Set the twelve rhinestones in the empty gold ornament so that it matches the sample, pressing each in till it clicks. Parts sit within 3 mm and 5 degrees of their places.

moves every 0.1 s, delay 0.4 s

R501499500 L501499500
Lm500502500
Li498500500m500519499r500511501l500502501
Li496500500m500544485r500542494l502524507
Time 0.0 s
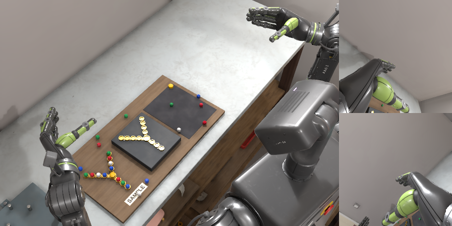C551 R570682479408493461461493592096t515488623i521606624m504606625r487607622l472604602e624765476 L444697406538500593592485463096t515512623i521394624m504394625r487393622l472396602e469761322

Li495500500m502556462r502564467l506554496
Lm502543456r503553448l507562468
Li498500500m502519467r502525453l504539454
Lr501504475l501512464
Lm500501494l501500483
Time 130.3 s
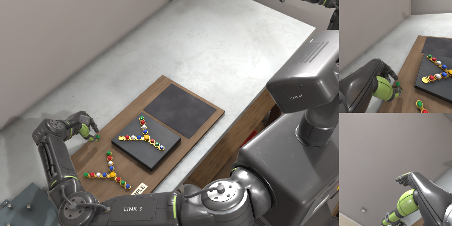C551 R570650479408493461461493592096t515488623i521606624m504606625r487607622l472604602e625732476 L446762439545589505511500401010t515471624i515436625m506456575r490460566l479461560e458709345

L500509504
L500507502
L501505500
L501504500
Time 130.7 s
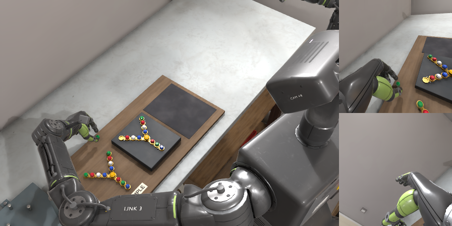C551 R570650480408493461461493592096t515488623i521606624m504606625r487607622l472604602e625732476 L446763439545589505511500401010t515471624i515436625m506456575r490460566l479461560e458709346

hold
hold
hold
Lt500494500i500505500
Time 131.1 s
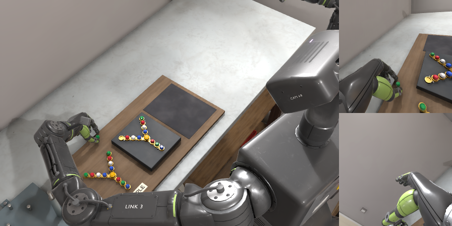C551 R570650480408493461461493592096t515488623i521606624m504606625r487607622l472604602e625732476 L446766441545589505510500401010t515471624i515436625m506456575r490460566l479461560e459711348

L500499499
Li500505500
Lt499495500i500505500
L501499499t499495500i501505500
Lt500496499i501504499m500500499
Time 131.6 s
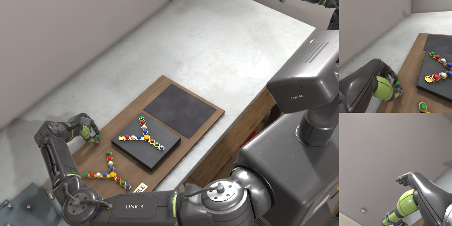C551 R570650480408493461461493592096t515488623i521606624m504606625r487607622l472604602e625732476 L445767441545589505511500401009t515471625i515436625m506456575r490460566l479461560e459712349

Lt500492497i501507497m500500497r500500498l500500498
Lt501494497i501506497r500500497
L501498499500499500500t500496498i500503498m500500497l500500497
L502491498500493500500m500500497r500500497
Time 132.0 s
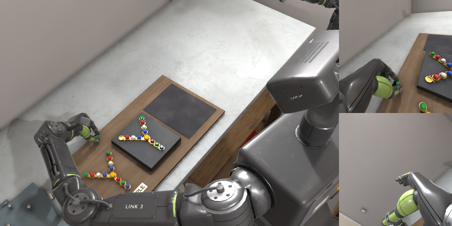C551 R570650480408493461461493592096t515488623i521606624m504606625r487607622l472604602e625732476 L445767441545589505511500401002t515466625i516441626m506456574r490460566l479461560e459711349

L505483497500487500500i500503499m500500497l500500498
L514477493500484501500t501496499m500500497r500499498l500499498
L524477489500482500500
L531483486500481500500e496478467
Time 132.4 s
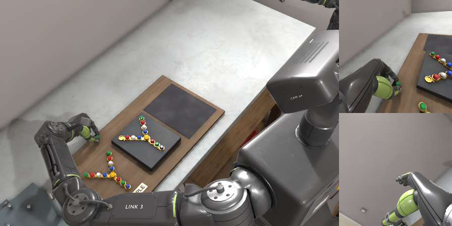C551 R570650480408493461461493592096t515488623i521606624m504606625r487607622l472604602e625732476 L446767441545589505511500401001t515466624i516442625m506456572r490460563l479461557e459711348

L534491486500482499500i501504499e499485473
L529498489500483499500t501495499i501505499m500500499r500499499e502498481
L520503492500485499500t501494499i501506499r500499498l500500499e503506488
L509502496500491499500t501493498m500500498l500500498
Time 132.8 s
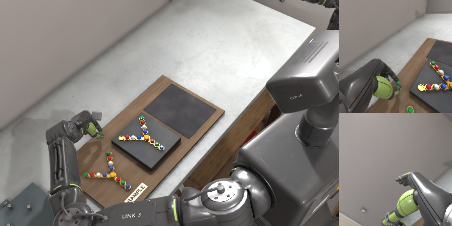C551 R570650480408493461461493592096t515488623i521606624m504606625r487607622l472604602e625732476 L451759438542589515534500406002t515466624i516441625m506456568r490459561l478460555e456705335

L503500498i500507498m500500498r500499498
Li500506498
L501499500500500500500t501496499i500504498
Lm500500501r500501501l501500501
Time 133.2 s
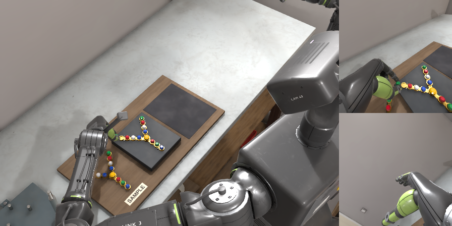C551 R570650480408493461461493592096t515488623i521606624m504606625r487607622l472604602e625732476 L463757434537589526556501417002t515466624i516442625m506456567r490458560l478459555e457702325

Lr500501502
Lm500500502
L504500502
L507501505
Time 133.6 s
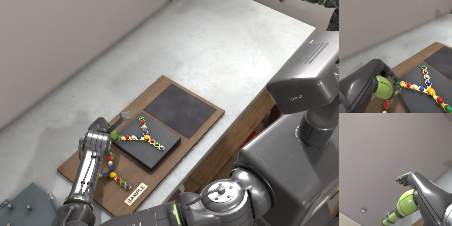C551 R570650480408493461461493592096t515488623i521606624m504606625r487607622l472604602e625732476 L464757434537589527559500419001t515465624i516442625m506456566r490457558l478460553e457703325

L507503506
L505504504
L502504501
L501504499
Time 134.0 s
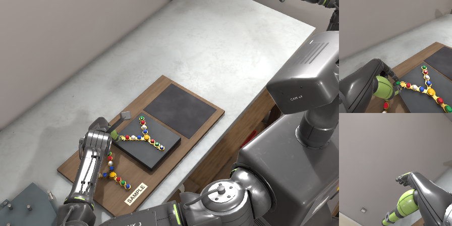C551 R570650480408493461461493592096t515488623i521606624m504606625r487607622l472604602e625732476 L464757434537589527559500419002t516465624i516441625m506456567r490458560l479460554e457703325

L501504499
L500503499
L500501499
hold
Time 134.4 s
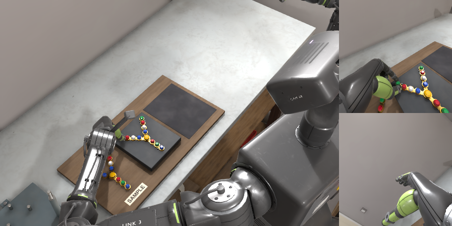C551 R570650480408493461461493592096t515488623i521606624m504606625r487607622l472604602e625732476 L466759436537589527559500419002t516465624i516441625m506456568r490458560l479460554e457705328

hold
Lt501498500i500502500
Lt500501500i500501500
Lt500502500i500498500
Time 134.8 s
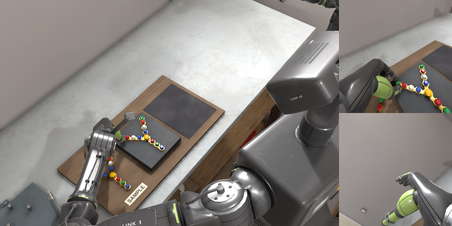C551 R570650480408493461461493592096t515488623i521606624m504606625r487607622l472604602e625732476 L466761436537589527559500419002t516465624i516441625m506456568r490458560l479460554e457705328

Lt500503500i500498500
hold
Lt500501500
Lt500501500i500499500m500500502r500500502l500500502
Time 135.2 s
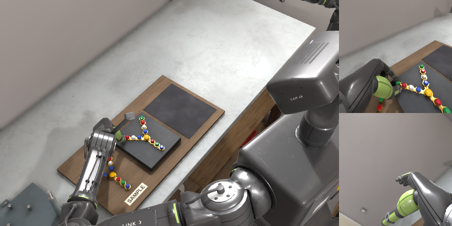C551 R570650480408493461461493592096t515488623i521606624m504606625r487607622l472604602e625732476 L466761436537589527559500419002t516466624i516441626m506456568r490458560l479460554e457705328

Li499498500m500501504r500501504l500501504
L501496500498500503500t499501500r500501505l500501504
L502492501495500507500m500501503r500501503l500501503
L503489502493500509500t499495500i500505500m500500503r500500503l500500502
L504490502492500511500i501505500
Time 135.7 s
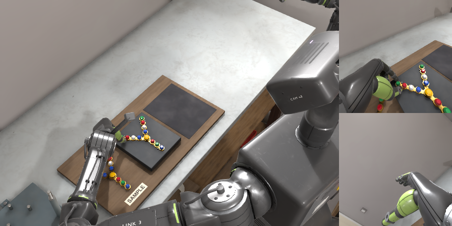C551 R570650480408493461461493592096t515488623i521606624m504606625r487607622l472604602e625732476 L466761436537589527559500419006t516468624i516439625m506456568r490458560l479460554e457705328

L503493502492500512500t500495500i501506500
L503496501492500512500t500495500i501506500
L503499501491500512500t500496500
L503500501491500512500t500495500i500506500
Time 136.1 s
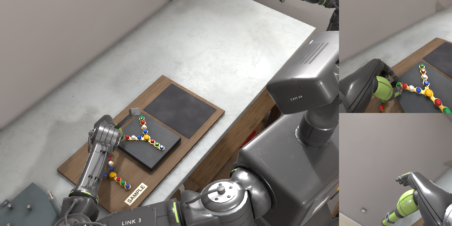C551 R570650480408493461461493592096t515488623i521606624m504606625r487607622l472604602e625732476 L466759437529593521559500419006t515469624i515438626m507457573r490460565l478461559e457704330

L502501501493500510500t500495500
L501503501495500507500t500498499i500503499r500500499
L501508499497500504500t501492497i502509497m500500498r500500497l501500498
L501512499t501495498i501506498m500500497e501502504
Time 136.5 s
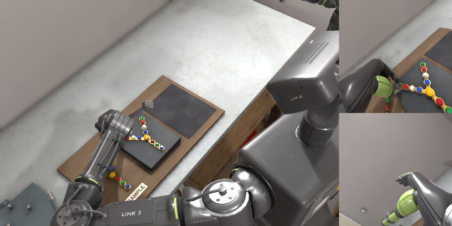C551 R570650480408493461461493592096t515488623i521606624m504606625r487607622l472604602e625732476 L467757437511599508559500419000t515462625i516445626m507457574r490459566l478460559e456703338

L500514498t501492498i501509498m500500497r500500497l501500497
L499513498m500500497r500500497
Lm500500497l500500498
Lm500500497r500500497l500500498
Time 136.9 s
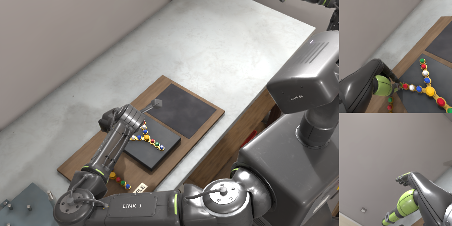C551 R570650480408493461461493592096t515488623i521606624m504606625r487607622l472604602e625732476 L467759438500600501559501419000t515460624i517448626m507457574r490459565l479460559e456704344

Lm500500497l500500498
L500508497m500500497r499500497l500499498
L500498497m500500497r499499498l500499498
L499487497501498497500t501494498i501506498m500500499l500500499
